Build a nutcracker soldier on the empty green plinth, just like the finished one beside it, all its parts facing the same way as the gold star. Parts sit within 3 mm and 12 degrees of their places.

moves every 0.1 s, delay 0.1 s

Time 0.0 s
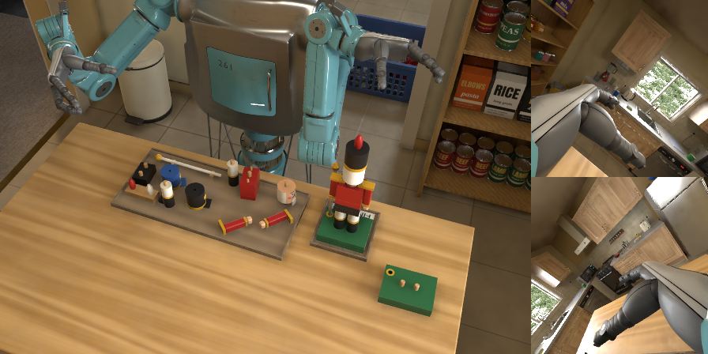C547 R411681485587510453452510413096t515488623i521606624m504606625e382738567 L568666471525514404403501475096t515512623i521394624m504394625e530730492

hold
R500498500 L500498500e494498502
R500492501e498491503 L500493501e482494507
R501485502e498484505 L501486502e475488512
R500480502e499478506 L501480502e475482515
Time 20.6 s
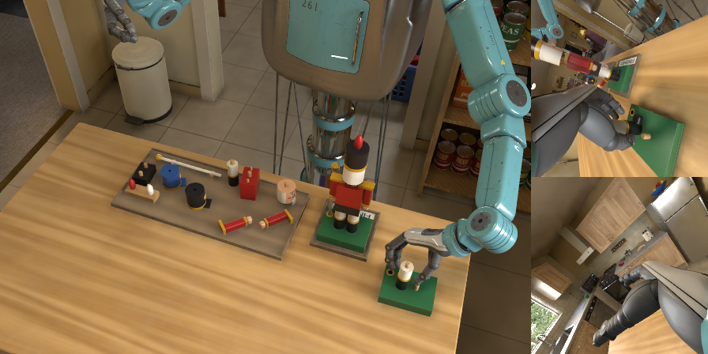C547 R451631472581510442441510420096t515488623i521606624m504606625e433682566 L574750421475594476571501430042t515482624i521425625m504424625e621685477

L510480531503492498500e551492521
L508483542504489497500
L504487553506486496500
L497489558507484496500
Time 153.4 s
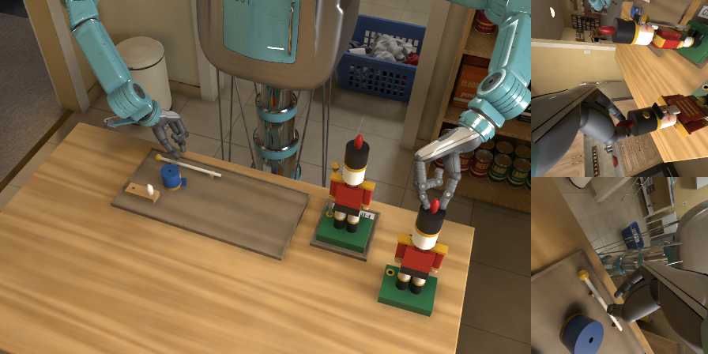C547 R444755512533589469536519591007t515531624i515563626m507543574e394664551 L574694418495573432600500493004t515468624i516441625m507456564e623648513

R504516498e506517500
R503515498e507513498
R502512498e506509498
R501507499
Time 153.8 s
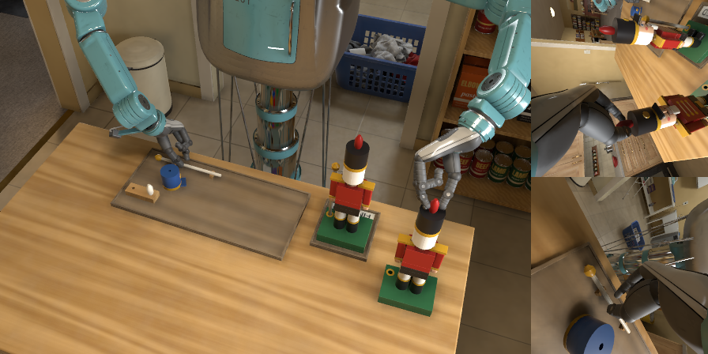C547 R446761511533589469536519591007t515531624i515563626m507543574e397670550 L574694418495573432600500493004t515468624i516441625m507456564e623648513

hold
hold
Rt500503500i500497500
Rt500506500i501495500
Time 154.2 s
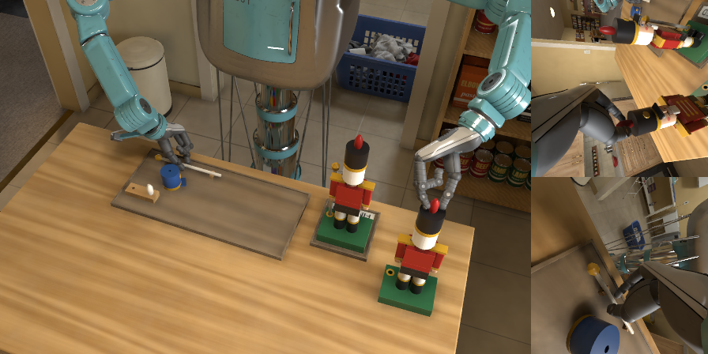C547 R446762511533589468536519591006t515531624i515562626m507543574e397670550 L575694418495573432600500493004t515468624i516441625m507456564e623648513

R500501499i501494500
Rt500505500i501494500
Rt500499500i500494500
Ri501494500
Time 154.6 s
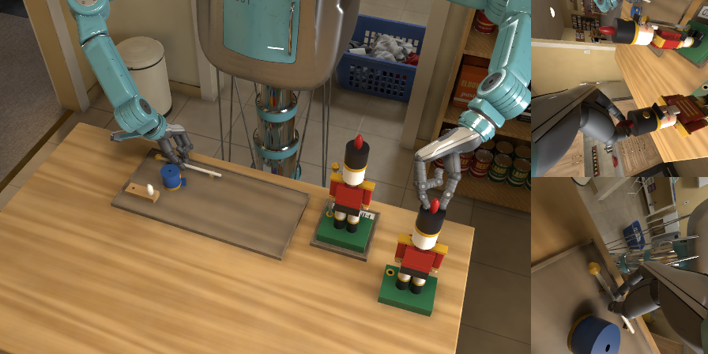C547 R446763510533589468536519591000t515535625i516556626m507543574e397671550 L574694418495573432600500493004t515468624i516441625m507456564e623648513

Rt500504499i500497499
Rt501510497i501495497m500500497
Rt501511497
Ri501493498m500500497
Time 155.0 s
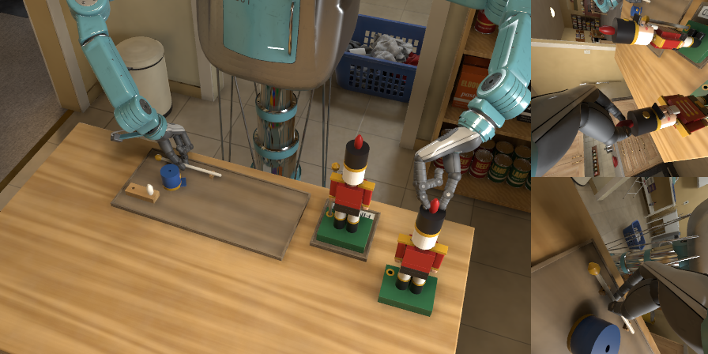C547 R446763510533589468536519591000t515536624i516555625m507543572e398671550 L574694418495573432600500493004t515468624i516441625m507456564e623648513

Rm500500497 Lt502493498
Rt500508498m500500497
Rm500500497
Lt501495499i500504499
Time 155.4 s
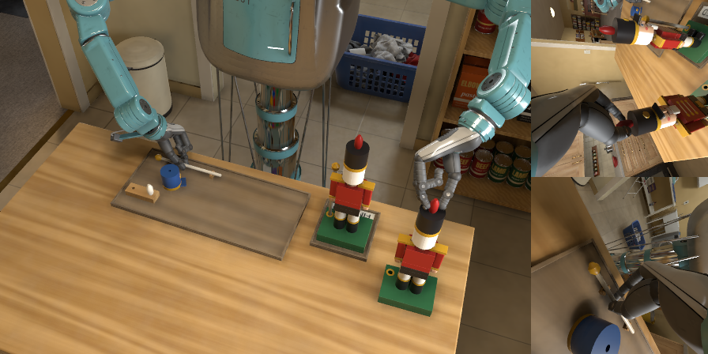C547 R446763510533589468536519591000t515536625i516555626m507543568e398671550 L574694418495573432600500493004t515467624i516441625m507456564e623648513

Rt501508498m500500497 Lt500498500i500501500
Lt500501500i500499500
Lt500501500i500499500
Ri501493497m500501498 Lt500502500i500498500
Lt500503500i500498500
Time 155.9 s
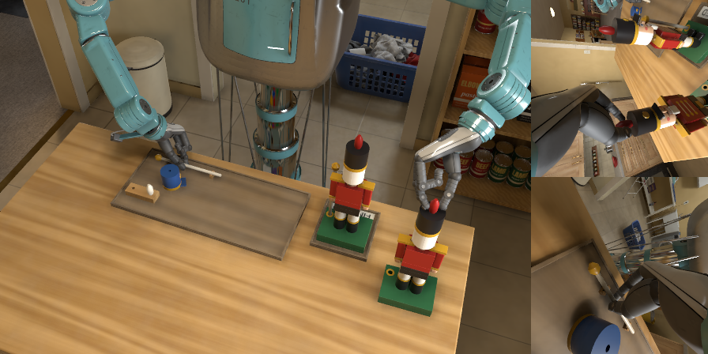C547 R446763510533589468536519591000t515536625i516555626m507544566e397671550 L575695418495573432600500493007t515469624i516439626m507456564e623648513

Lt501506500i500494500m500500502
Lt501504500
Lm500501507
Li500498500
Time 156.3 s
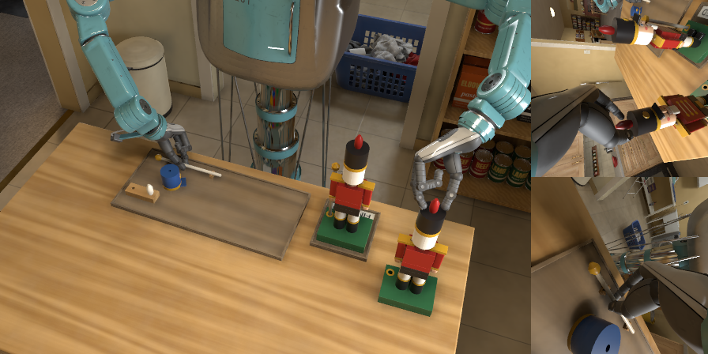C547 R446763510533589468536519591000t515536625i516555626m507544565e397671550 L574695418495573432600500493014t515474624i516433626m507456567e623648513

Lm500500504
Lm500500502
Lm500500502
hold
R500498500 Lm500500502
R501490500501502501500
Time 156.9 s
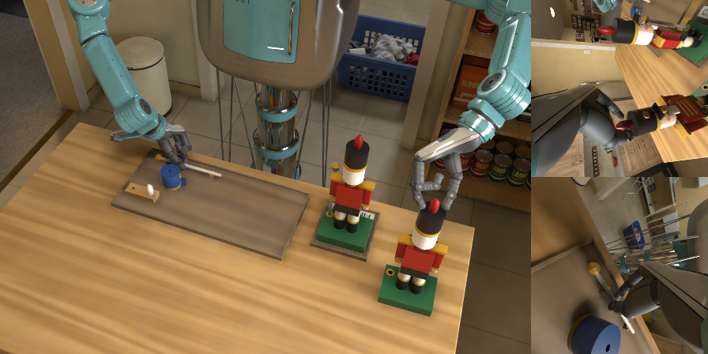C547 R446763510533589468536519591000t515536625i516555626m507544565e397670550 L574695418495573432600500493014t515474624i516432626m507457573e623648513

R503481499502505502500 L500498501
R506478496504514505500 L500490504
R509481493506522508500 L496481509t500501500i500499500
R510484491508526509500e505482488 L481478518501500500500
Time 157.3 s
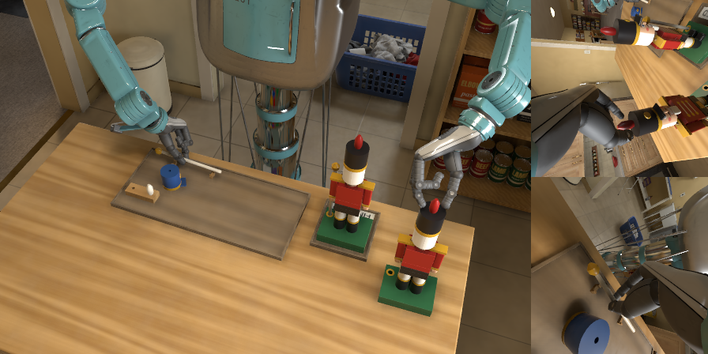C547 R448755509523592468548517586000t515537625i516555626m507544565e396664549 L574692419495573432600500493015t515474624i516432626m507457574e624647514

R510486489510527508500e509483486 L464479525502499501500
R510487488511527508500 L453482528503498501500
R510489488512526507500 L449485528504498502500
R510490488512526506500 L448489528504498502500i499500500
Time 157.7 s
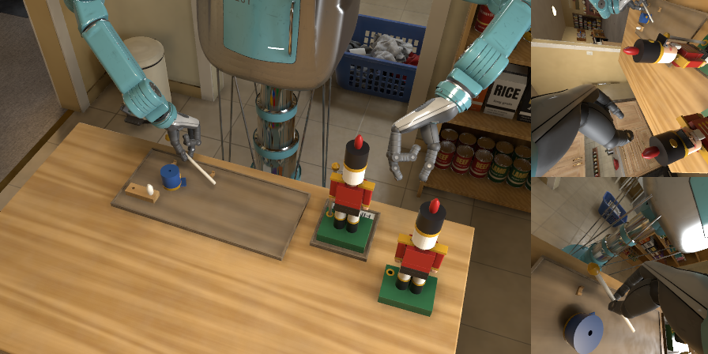C547 R451750505500598478576514563000t515537625i516555626m507544565e401659543 L558683430496575434600501495016t515475624i516432626m507457574e625646515

R510490487513526505500e514493488 L448490528504498502500
R509490486514526504500e515494488 L448491528503498502500
R508490486514526503500e514498490 L448492528503498502500
R508491486514526501500 L447494528502497503500
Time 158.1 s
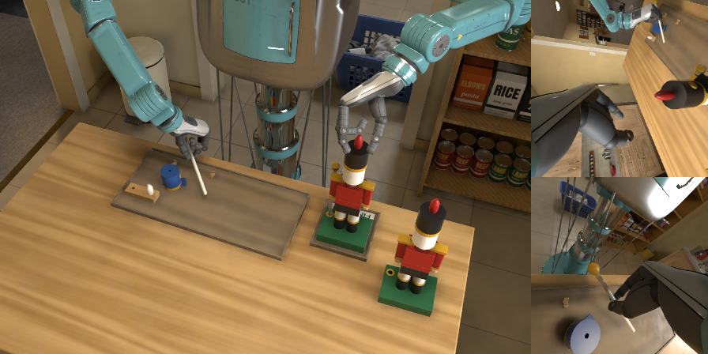C547 R455745500488599501594511532000t515537625i516555626m507544565e407657538 L536679442496578437600503498016t515475624i515431626m507457574e620647508

R509491486514526500500 L447495528501497503500
R508492486515526499500e509512497 L447496528500497503500e470500468
R508491485515525497500e507518499 L447496528500497502500
R508491485515525496500e506520501 L447498529499497502500
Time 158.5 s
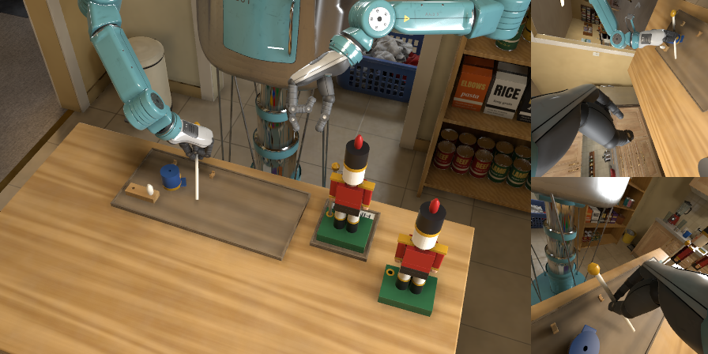C547 R459741495494596526600507496000t515537625i516555626m507544565e411661536 L513677454496578438600507502016t515475624i515431626m507457574e607647494

R508491485515525495500e507517501 L447499530498497503500
R507490484514525494500e506516502 L448501531497497503500
R508489484514525492500e504513502 L449503532496497502500
R509489484513525490500e502512503 L449506532495497502500
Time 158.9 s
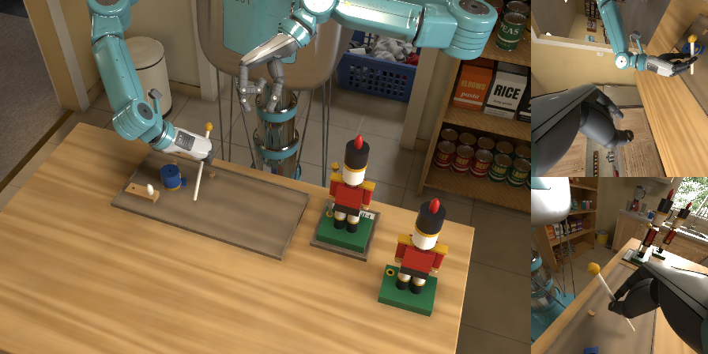C547 R463736489516588545592504461000t515537625i516555626m507544565e414668537 L491677467497576435599510507016t515475624i515431626m507457574e582649481

R509488483512524489500e501512504 L450509534494497502500
R510485482512524488500e499513506 L456516537494497502500
R512482482511524487500e495512508 L466525538494497501500
R512475483509524486500e486508511 L490534530493497501500
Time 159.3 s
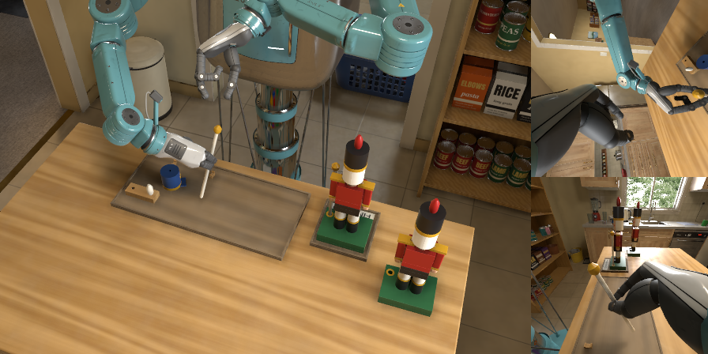C547 R468730482547573549572500431000t515537625i516555626m507544565e413673539 L471682482498570429599513510016t515475624i515431626m507457574e553655478

R512470485508522486500e483507515 L513539521493498501500
R510471492506516490500e483504513 L520534510496499501500
R506476498503509494500 L517523502498499500500
R502486501 L509512499
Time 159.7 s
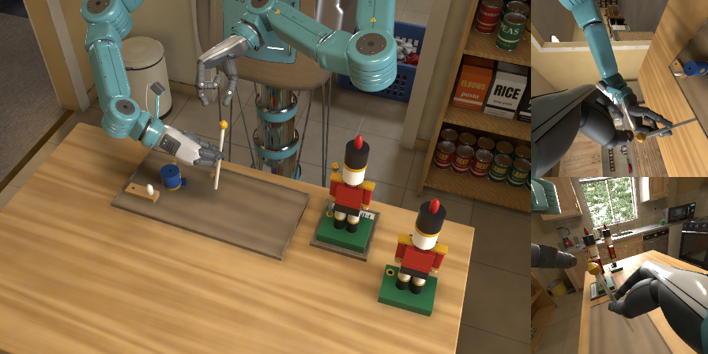C547 R474717476571558540550498414000t515537625i516555626m507544565e406675544 L475696489500564423598515512016t515475624i515431626m507457574e552664480

L502504499
hold
hold
L500505494499499500500
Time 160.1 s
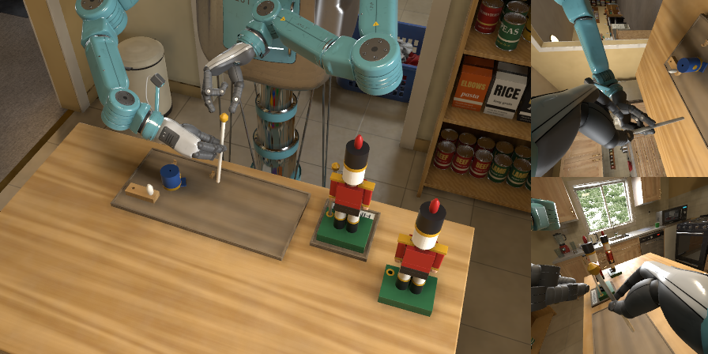C547 R474715477572557539549498413000t515537625i516555626m507544565e406674545 L476698489500564423598515513016t515475624i515431626m507457574e553664480

L500511488
L500514485499499499500
L500513485
L500511486500499500500
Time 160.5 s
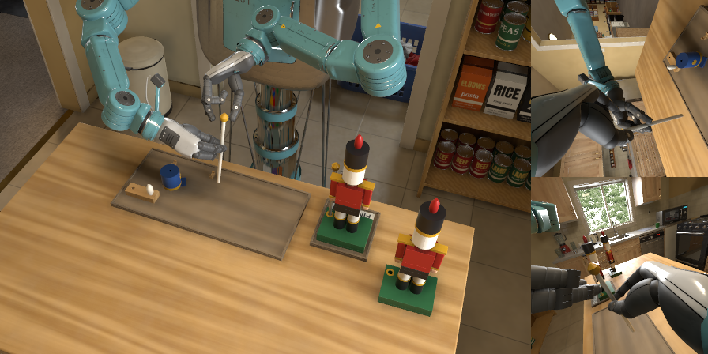C547 R474715477572557539549498413000t515537625i516555626m507544565e406674545 L476703484502563422598514514016t515475624i515431626m507457574e556666480

L500510488
L500506493500500500500
hold
hold
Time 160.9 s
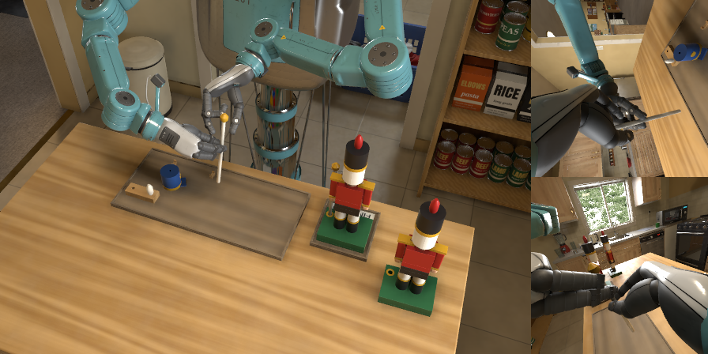C547 R474715477572557539549498413000t515537625i516555626m507544565e406674545 L476706480503563422598514515016t515475624i515431626m507457574e558667480

Lt500497500i500504500
L500500500t500495500i500506500
Li501506500
Lt500496500i501506500
Lt500496500i501506500
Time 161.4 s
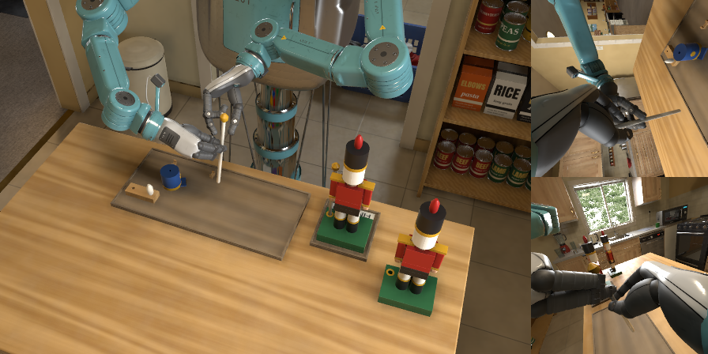C547 R474715477572557539549498413000t515537625i516555626m507544565e406674545 L476706480502563422598514514009t515470624i515437626m507457574e558667480

Li500506500
Lt499496500i500506500
Lt500496500i501506500
Lt500496500i501506499
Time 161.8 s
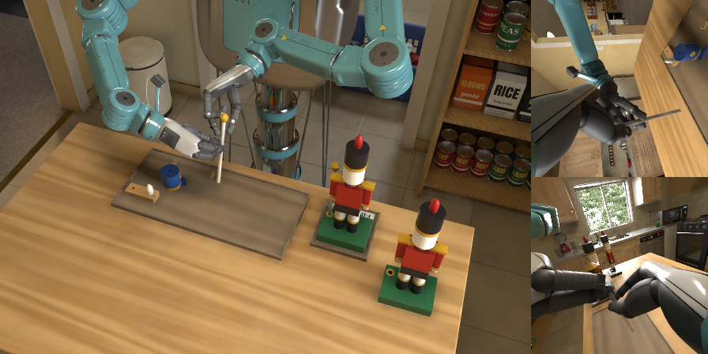C547 R474715477572557539549498413000t515537625i516555626m507544565e406674545 L476706480502563422598514514001t515466624i516444626m507457574e558667480

Li500502499
Lt500496499i500505498
Lt500493497i501508497m500500497
hold
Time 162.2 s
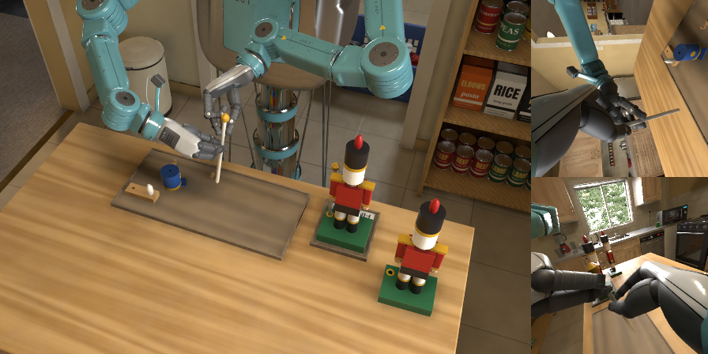C547 R474715477572557539549498413000t515537625i516555626m507544565e406674545 L476706480502563422598514514000t515465625i516446626m507457574e558667480

Lt501493498m500500497
Lm500500497
Lm500500497
Lm500500497
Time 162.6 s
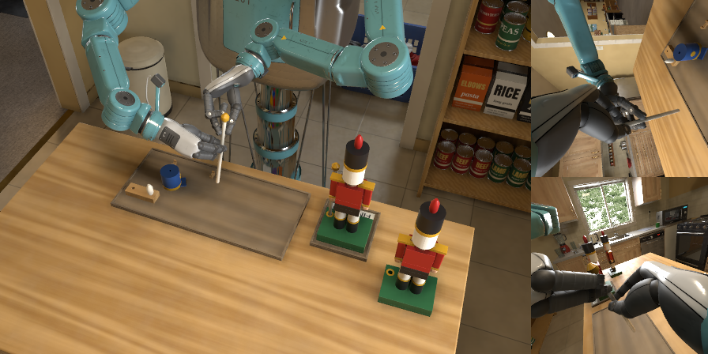C547 R474715477572557539549498413000t515537625i516555626m507544565e406674545 L476706480502563422598514514000t515465624i516446626m507457569e558667480

Rt500506498i501495498
Rt500502499i500498499 Lm500500497
Rt500499500i500501500
Rt500498500i500501500
Rt500498500i500502500 Lm500499498
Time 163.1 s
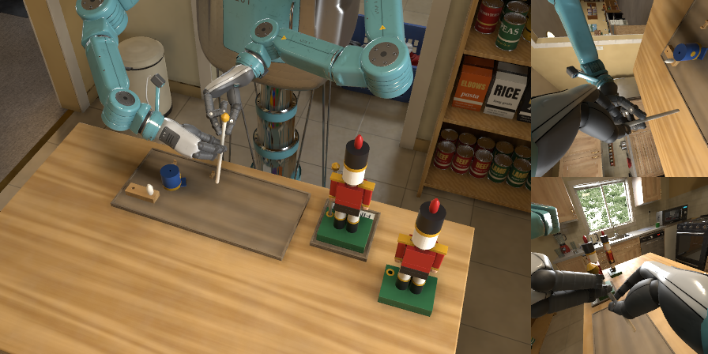C547 R474715477572557539549498413000t515536625i516556626m507544565e406674545 L476706480502563422598514514000t515465624i516446626m507457566e558667480

Rt500498500i499502500
Rt500495500i499506500m500500502
Rt500490500i499511500m500501504
Rt500492500m500500504
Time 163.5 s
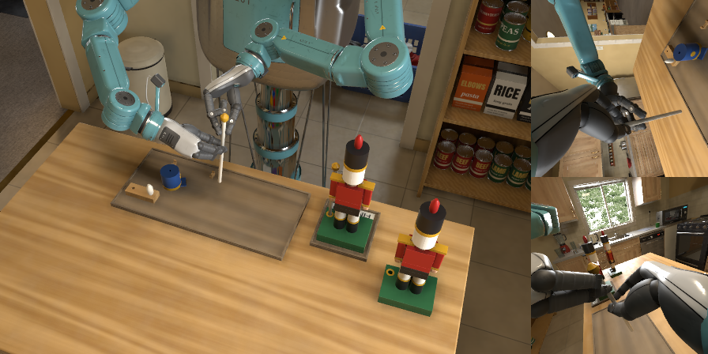C547 R474715477572557539549498413005t515532625i516560626m507544566e406674545 L476706480502563422598514514000t515465624i516446626m507456564e558667480

Rm499500504
hold
Rm500500502
R499499499m500500502 L501499499
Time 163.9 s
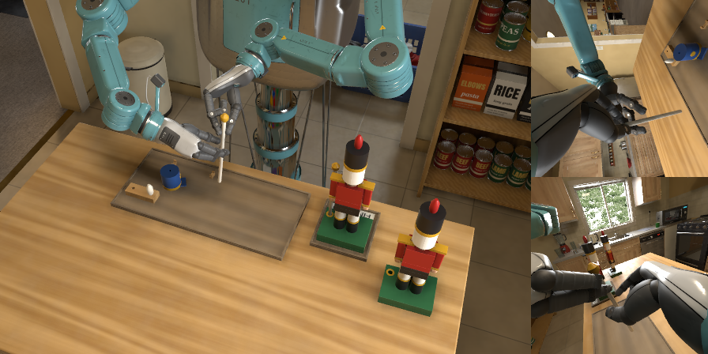C547 R474715477572557539549498413016t515525625i515568626m506544570e406674545 L476706480502563422598514514000t515465624i516446626m507456564e558667480

R493495496m500500502 L504491498
R486490494t500499500i500501500m500500502 L508481494e510484496
R474485496499501502500m500500502 L517472482502500500500e528474495
R464483503498502505500 L526467469503500500500e547469498
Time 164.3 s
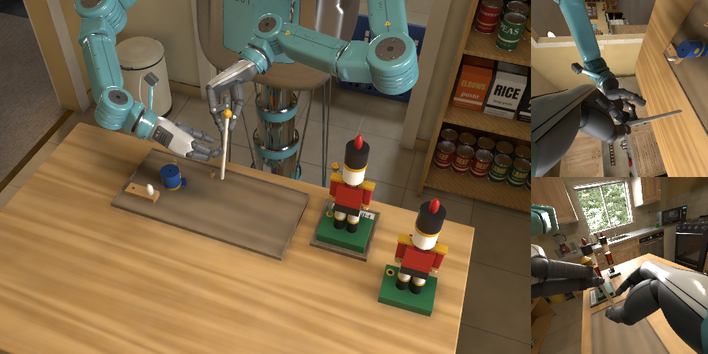C547 R468711475572558538548498413017t515525625i515569626m506544573e404672545 L480699476502564423598514515000t515465624i516446626m507456564e564660479

R461489518496503509500 L531466463505500500500e556468504
R463497533495504512500m500499501 L533466461506501500500e557469511
R466503542494505513500 L535466461508501500500e554472517
R469506543494505514500 L537468461510500501500e551474521
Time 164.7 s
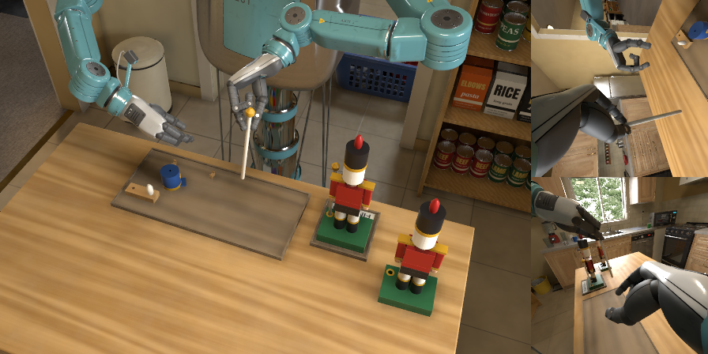C547 R451710486563572529543499410017t515524625i515570626m506543574e387664560 L494685460502570429598513515000t515465624i516446626m507456564e588647483

R472506539496504512500 L538470461511500501500
R475505532497502509500 L540472461513500501500
R481503522498501506500 L542475461514500501500
R487502514 L544478462515501501500
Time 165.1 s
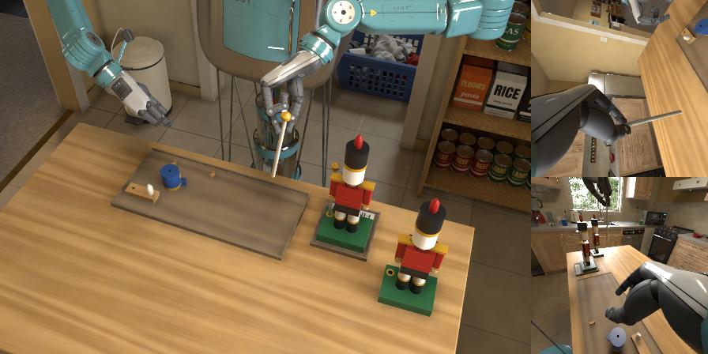C547 R440712500553582522539499408017t515524625i515570626m506543574e378659576 L511673443500582443598512517000t515465624i516446626m507456564e604640492

R493501506 L548484465515501501500
L551492468515500500500
L552504473514500500500
R501500500 L551516478512500500500
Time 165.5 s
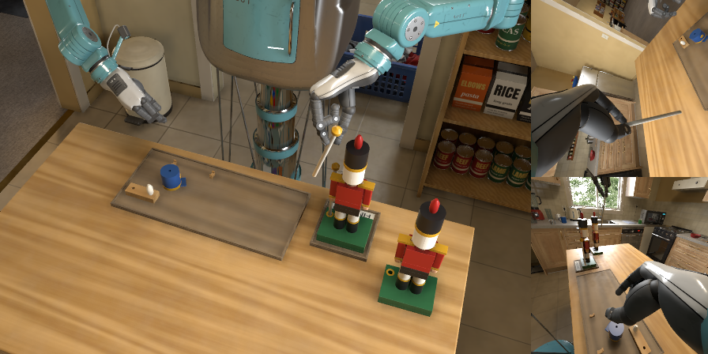C547 R438713502553582522539500408017t515524625i515570626m506543574e377659578 L533669430499593462598509519000t515465624i516446626m507456564e610640497

L548528485509499499500
L543539492506498497500
L538547498500497496500
L532552502495497495500
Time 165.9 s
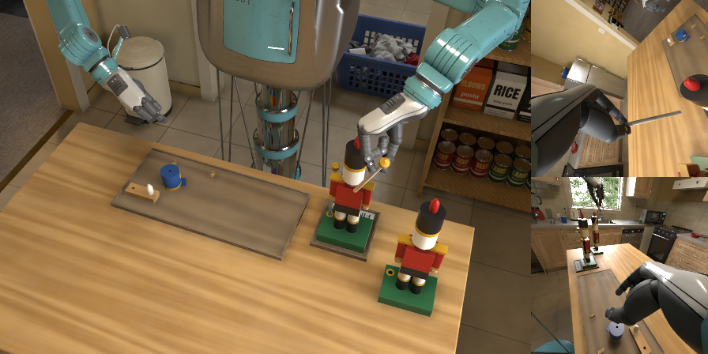C547 R438713502553582522539500408017t515524625i515570626m506543574e377659578 L552685426502595470597505522000t515465624i516446626m507456564e615645502

L527555505489498494500
L522555507484497493500
L515545507483498493500
L509534506485499494500
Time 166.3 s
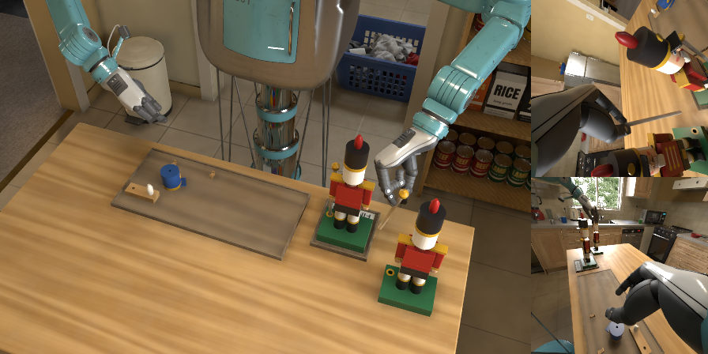C547 R439713502553582522539500408017t515524625i515570626m506543574e377659578 L562707428513587452597500525000t515465624i516446626m507456564e622649510

L507529505486499495500
L506528504486499495500
L505526503488500496500
L505524502490500496500
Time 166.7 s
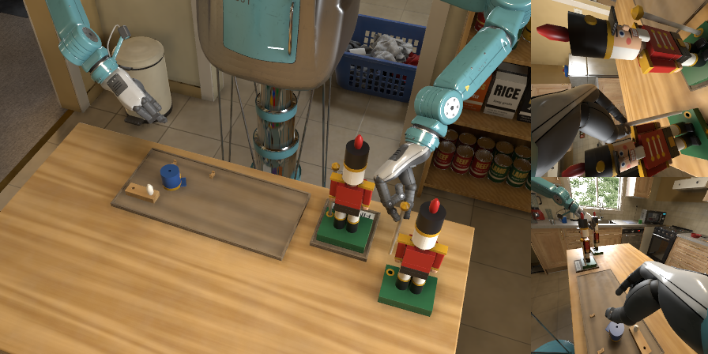C547 R438713502553582522539500408017t515524625i515570626m506543574e377659578 L565719429519575436596499527000t515465624i516446626m507456564e623651513

L504520499493500497500
L502515496496500499500
L501509496
hold
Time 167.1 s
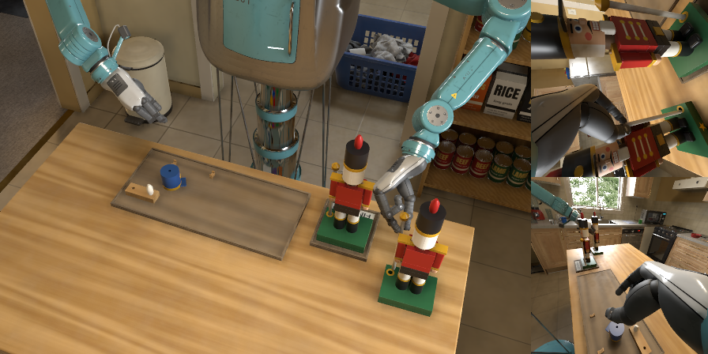C547 R438713502553582522539500408017t515524625i515570626m506543574e377659578 L566725428520570431596498527000t515465624i516446626m507456564e622654512

hold
hold
L500500501499499501500
L499502501498500503500
